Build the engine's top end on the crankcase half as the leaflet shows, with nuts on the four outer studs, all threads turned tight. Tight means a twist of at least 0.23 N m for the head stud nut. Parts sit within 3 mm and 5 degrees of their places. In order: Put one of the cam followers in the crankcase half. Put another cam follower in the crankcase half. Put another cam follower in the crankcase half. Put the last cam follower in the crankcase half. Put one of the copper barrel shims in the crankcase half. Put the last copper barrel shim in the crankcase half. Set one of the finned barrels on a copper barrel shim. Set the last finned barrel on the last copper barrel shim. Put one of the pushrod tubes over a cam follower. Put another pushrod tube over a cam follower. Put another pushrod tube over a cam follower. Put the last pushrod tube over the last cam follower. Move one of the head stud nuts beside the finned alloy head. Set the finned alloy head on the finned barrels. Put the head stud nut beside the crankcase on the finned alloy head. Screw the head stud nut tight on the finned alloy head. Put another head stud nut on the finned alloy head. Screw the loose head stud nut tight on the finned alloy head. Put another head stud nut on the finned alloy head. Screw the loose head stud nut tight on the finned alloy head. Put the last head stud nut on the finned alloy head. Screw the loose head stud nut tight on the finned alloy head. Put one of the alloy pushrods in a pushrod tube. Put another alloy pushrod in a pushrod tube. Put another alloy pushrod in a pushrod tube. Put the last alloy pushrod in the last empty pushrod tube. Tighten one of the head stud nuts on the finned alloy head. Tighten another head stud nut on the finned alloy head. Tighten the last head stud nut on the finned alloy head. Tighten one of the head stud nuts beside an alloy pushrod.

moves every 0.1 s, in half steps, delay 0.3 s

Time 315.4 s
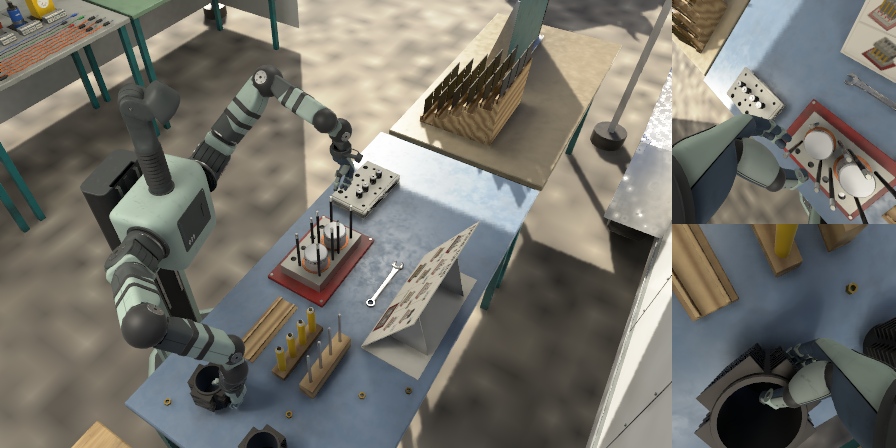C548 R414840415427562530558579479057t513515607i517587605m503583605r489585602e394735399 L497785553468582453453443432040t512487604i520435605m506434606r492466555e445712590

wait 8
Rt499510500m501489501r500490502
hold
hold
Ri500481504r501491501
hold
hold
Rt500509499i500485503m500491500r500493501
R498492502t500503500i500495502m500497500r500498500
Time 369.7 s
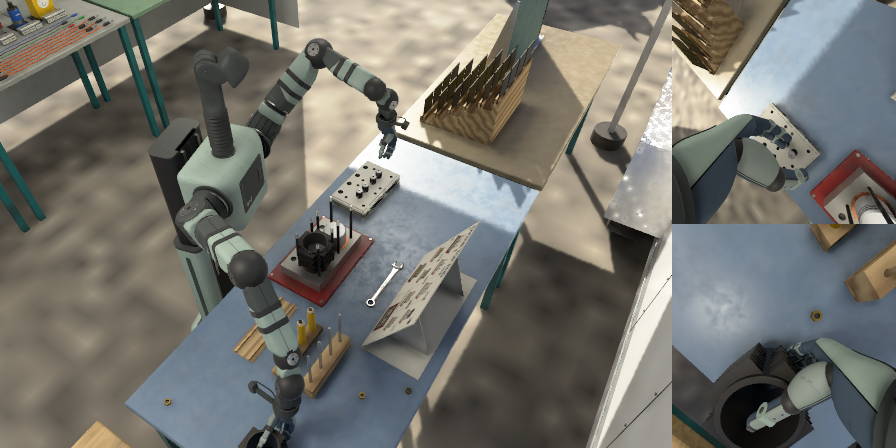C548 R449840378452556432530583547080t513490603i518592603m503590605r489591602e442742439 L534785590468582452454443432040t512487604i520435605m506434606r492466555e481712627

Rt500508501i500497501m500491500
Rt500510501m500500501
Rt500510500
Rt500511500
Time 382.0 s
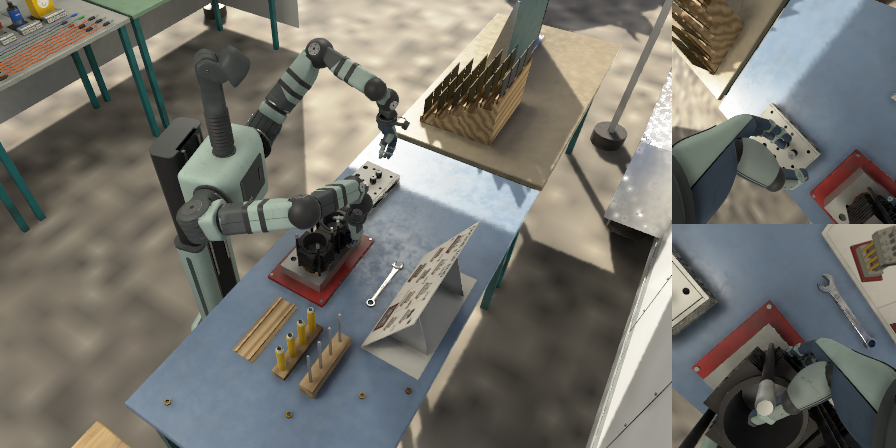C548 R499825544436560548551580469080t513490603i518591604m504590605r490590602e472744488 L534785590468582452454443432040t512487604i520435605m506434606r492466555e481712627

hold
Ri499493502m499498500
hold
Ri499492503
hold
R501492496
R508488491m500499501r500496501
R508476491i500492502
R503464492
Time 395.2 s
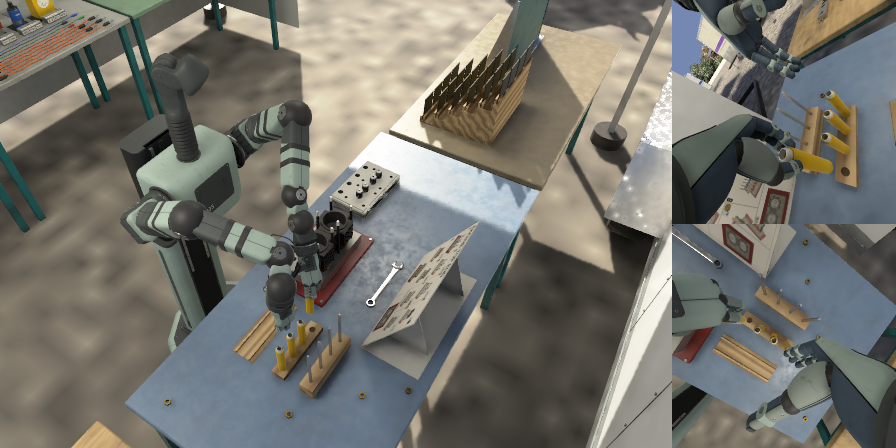C548 R454784443451560563541580457080t513489603i517589604m503589605r490590602e410720460 L473795466500600500480500598015t512475604i520448605m504447605r492464546e466712555

L490456594500534500500e511482589
L487466599500532500500e509488591
L487474599500530500500e507494592
L487478601502528500500
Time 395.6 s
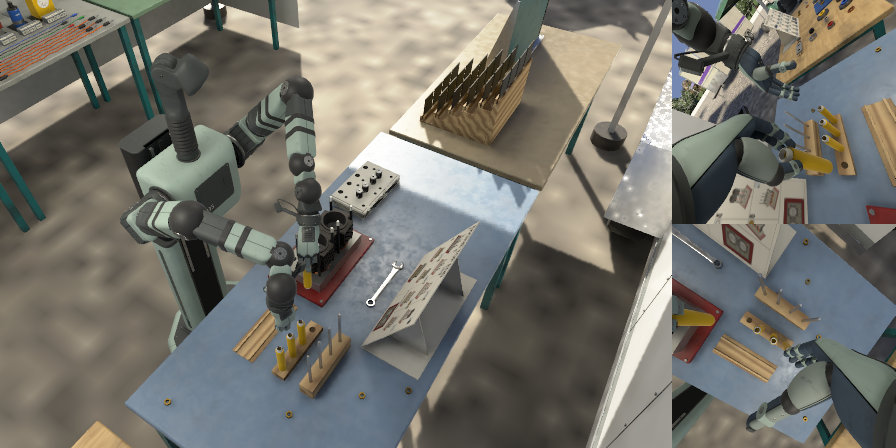C548 R454785443451560563541580457080t513489603i517589604m503589605r490590602e410720460 L472779480500600498506502600015t512475604i520448605m504447605r492464546e468706575

L487478601502528502500
L487478601502530502500
L487478603502530500500
L487482601502530500500e501534589
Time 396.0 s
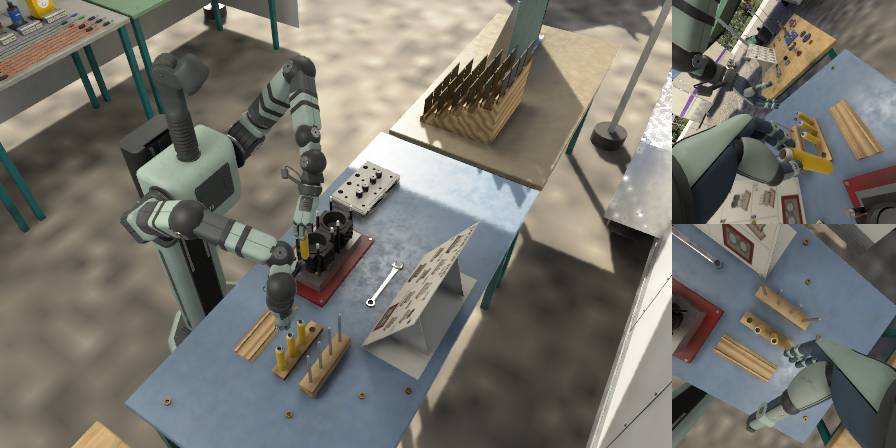C548 R454784444451560563541580457080t513489603i517589604m503589605r490590602e410720460 L469773502500600498529502596015t512475604i520448605m504447605r492464546e468705597

L487490599502532500500e514554584
L489512587502532500500e520556564
L492534572502534500500e524552540
L494560548502534500500e528542513
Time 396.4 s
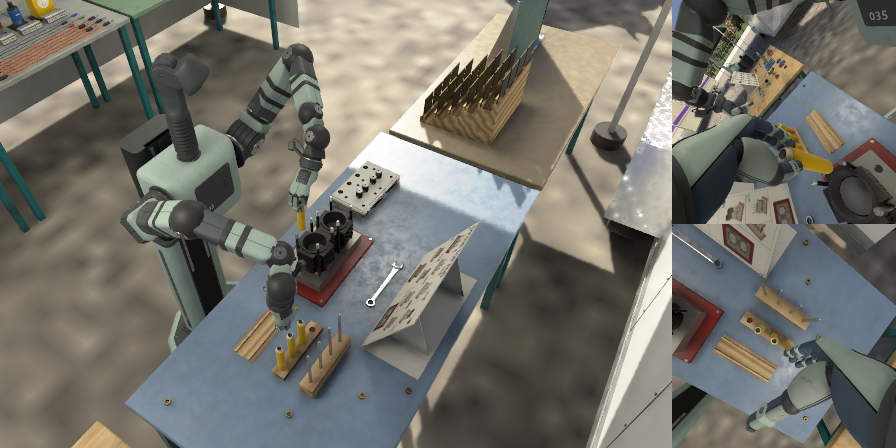C548 R454784444451560563541580457080t513489603i517589604m503589605r490590602e410720460 L467769524499600498551502586015t512475604i520448605m504447605r492464546e468712617

L495582528502534500500e528524488
L496596512502532500500t500485495i499505498m501509496e532512467
L495600503500530498500t500487496i499505499e535508451
L496598499500530498500
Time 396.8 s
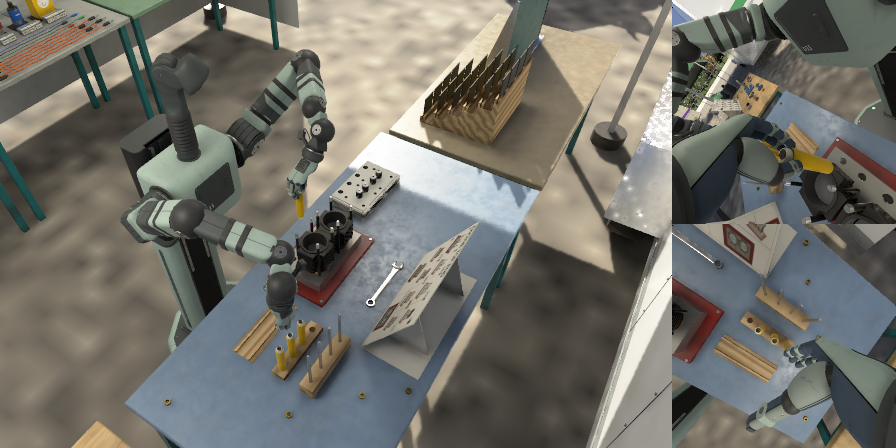C548 R454784444451560563541580457080t513489603i517589604m503589605r490590602e410720460 L466779538498600498571502570015t512475604i520448605m504447605r492464546e473722622

L496590499500526498500t500485495i499506498
L498572500500520500500t501483495i499507498m499510496
L498548502500514500500t501482494i499507497m499511495
L496524501498508498500t501485495i499506498m499509496
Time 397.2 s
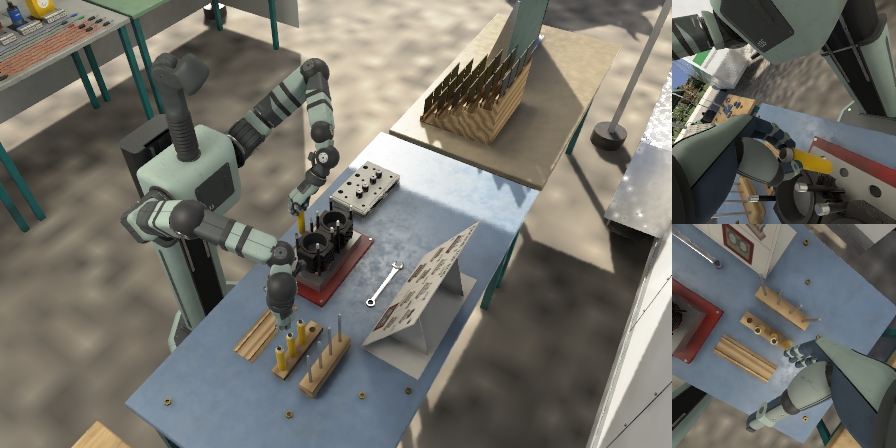C548 R454785444451560563541580457080t513489603i517589604m503589605r490590602e410720460 L465801539498600499586502551016t512476604i520448605m506446605r492464546e481724611

Lt501488497i499504499m499508497
L498498502500500500500
hold
hold
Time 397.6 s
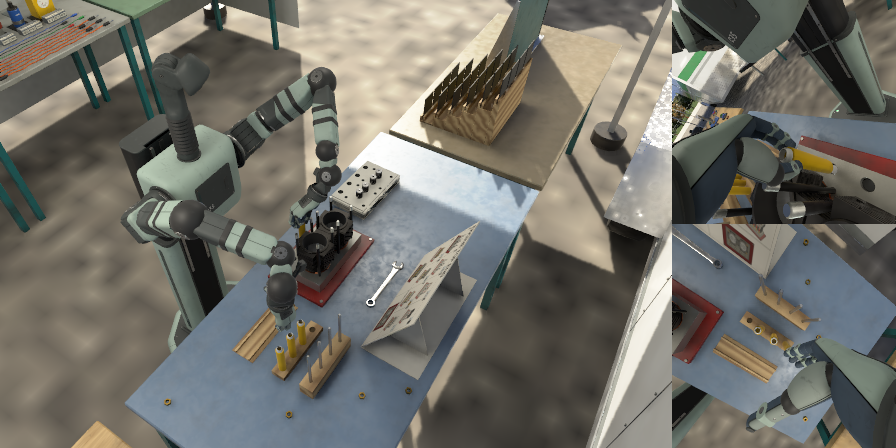C548 R454785444451560563541580457080t513489603i517589604m503589605r490590602e410720460 L465811539498600499590502543016t512476604i520448605m506447605r492464546e483725607

hold
hold
L496498497
hold
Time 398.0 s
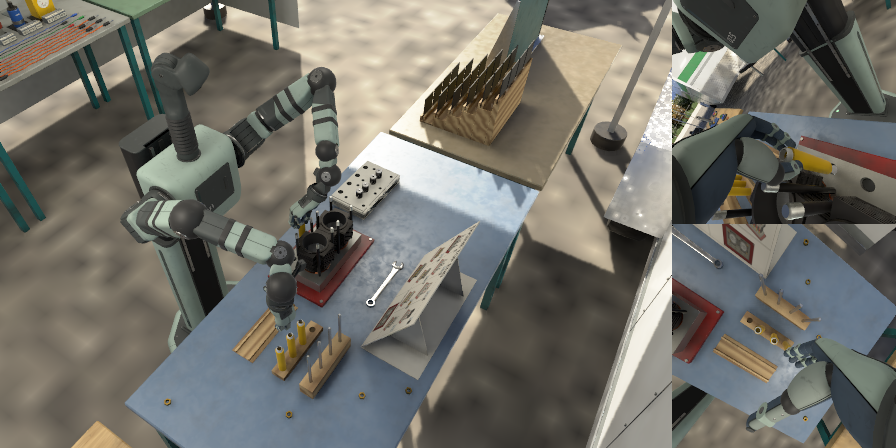C548 R454784444451560563541580457080t513489603i517589604m503589605r490590602e410720460 L465810539498600499590502543016t512476604i520448605m505446606r492464546e483725607

hold
hold
L498508502t500489497
L495520503502498498500
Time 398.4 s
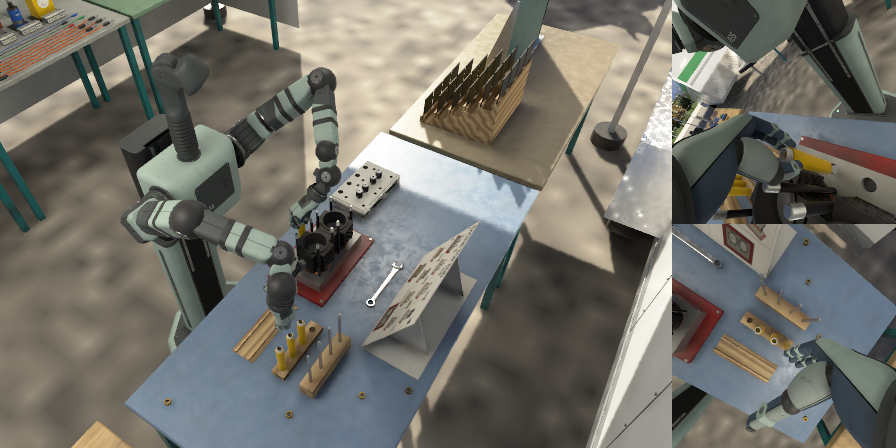C548 R454784444451560563541580457080t513489603i517589604m503589605r490590602e410720460 L465810539498600499590502543016t512476604i520448605m505446606r492464546e483725606

L496520501
L498516502500500500500
L500514500
L498512500
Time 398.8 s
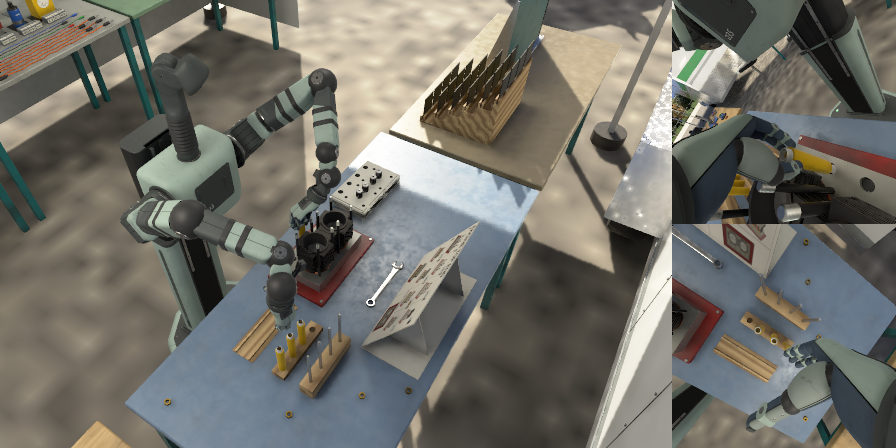C548 R454784444451560563541580457080t513489603i517589604m503589605r490590602e410720460 L465813539499600500590501544016t512476604i520448605m505447606r492464546e484726605

hold
hold
L498500502
hold
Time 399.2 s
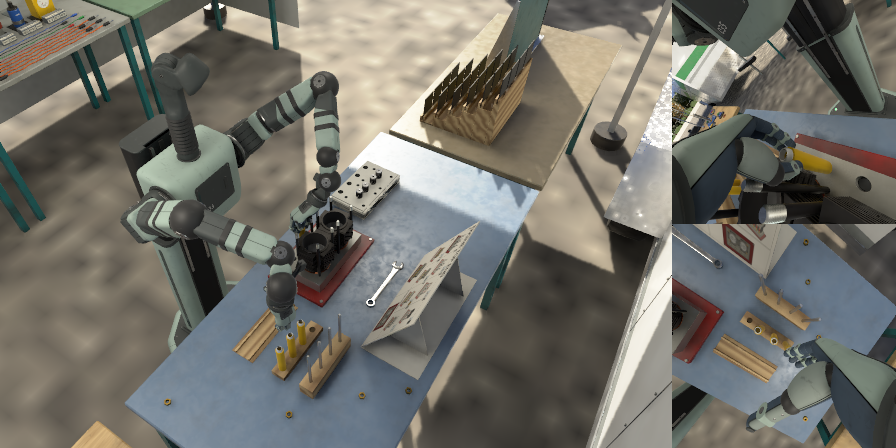C548 R454784444451560563541580457080t513489603i517589604m503589605r490590602e410720460 L465816539498600500590501544016t512476604i520448605m505447606r492464546e485727604

Lt500491498i499503499m500506498
Lt500497499i500501499m500502499
Lt500501500i500499500m500499500
hold
Lt500501500i500499500m500499500
Li500499500m500499500
Lt500503500i500497500m500497500
Lt500504500i500495500m500495500r500501503
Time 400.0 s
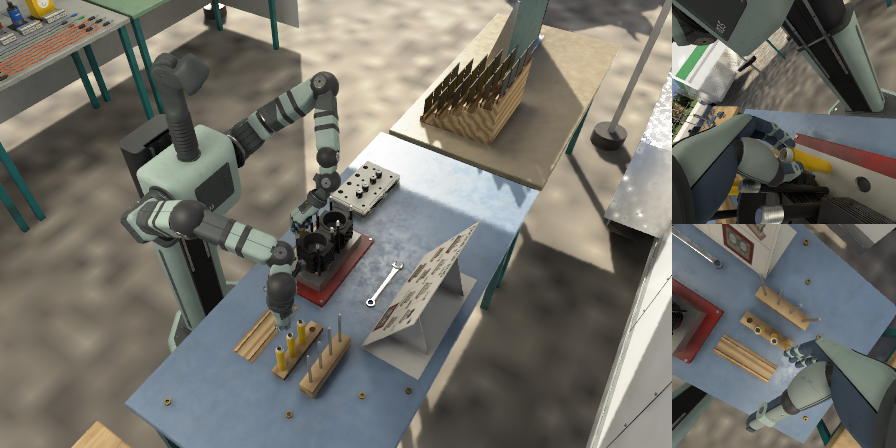C548 R454784444451560563541580457080t513489603i517589604m503589605r490590602e410720460 L465817539499600500590501544020t512478604i520446605m505444606r492464546e485727604

Li500495500r500502505
Lt500501500r500502506
L498496500r500502505
L498486500m500500499r500501504
L498476500
L496472501r500500502
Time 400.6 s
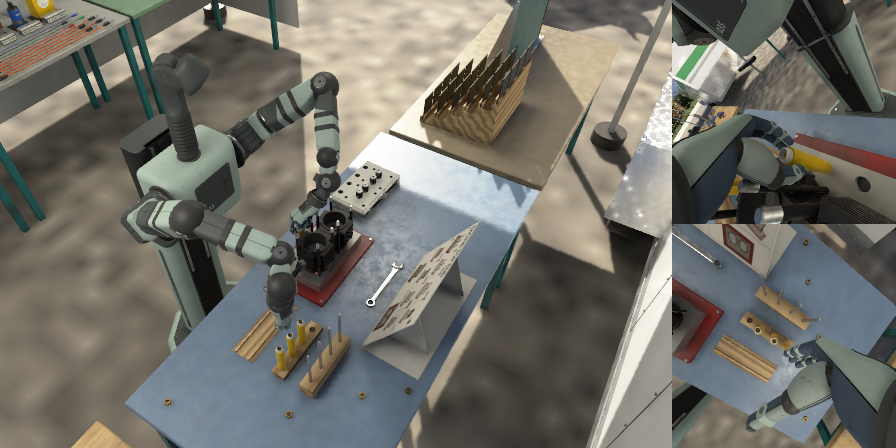C548 R454784444451560563541580457080t513489603i517589604m503589605r490590602e410720460 L465817539499600500590501544028t512481604i520441605m505440606r492466552e485727604

L496474501
L498484502
hold
hold
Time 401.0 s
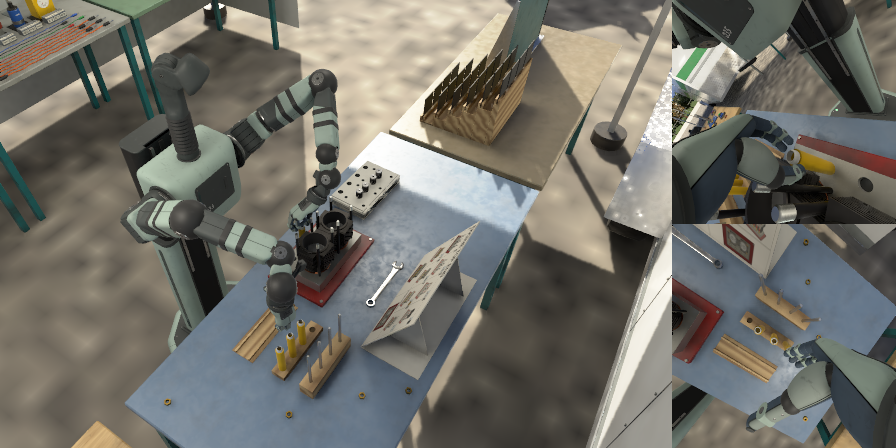C548 R454784444451560563541580457080t513489603i517589604m503589605r490590602e410720460 L465812539499600500590501544028t512481604i520441605m505440605r492467555e483725606

L498500500
R494498499 L498496500
R486488489 L498474500500498500500
R475476478 L496450499500492500500
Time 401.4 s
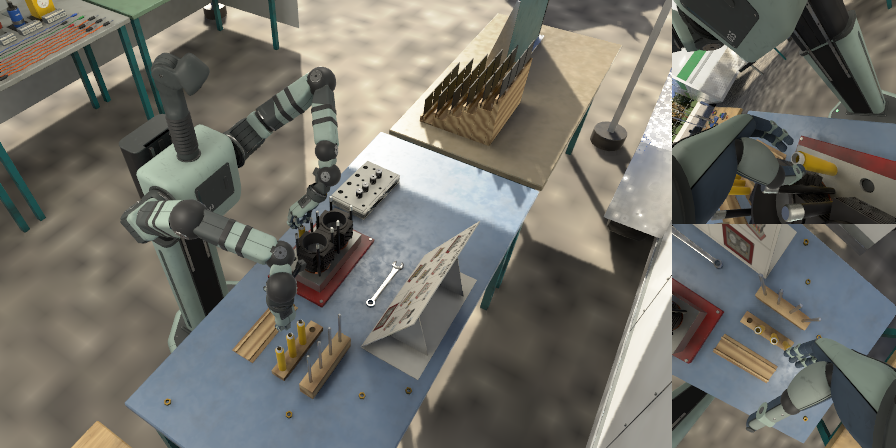C548 R454784444451560563541580457080t513489603i517589604m503589605r490590602e410720460 L465811539499600500590501544028t512481604i520441605m505440605r492467555e483725606

R463464465 L496430497500482500500
R454456458 L496422489500474500500t501502500i500498500m500498500
R452454458 L494444461500468500500t501505500i500495500m500496500
R456460458 L495476432500466500500
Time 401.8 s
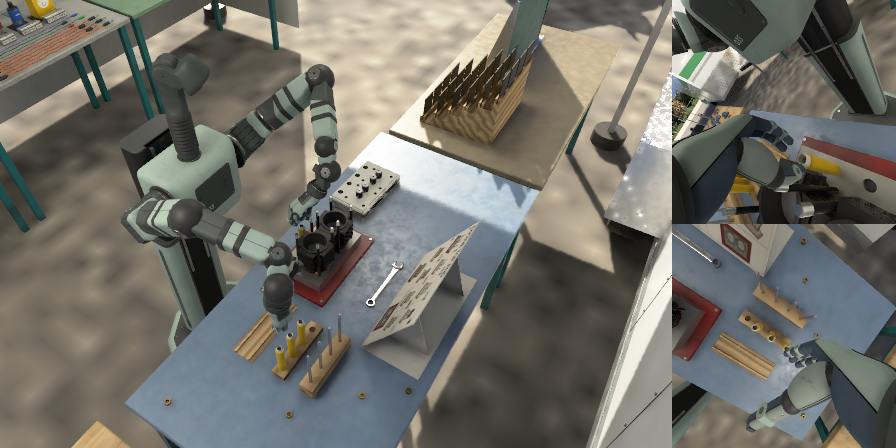C548 R451781440451560563541580457080t513489603i517589604m503589605r490590602e408717460 L465803539499600500588501548028t512481604i520441605m505440605r492467555e479722612

R467470464 L496502412500468500500t500503500
R478480476 L494514402500468500500
R488488490 L492516401500468500500
L492516403498468498500
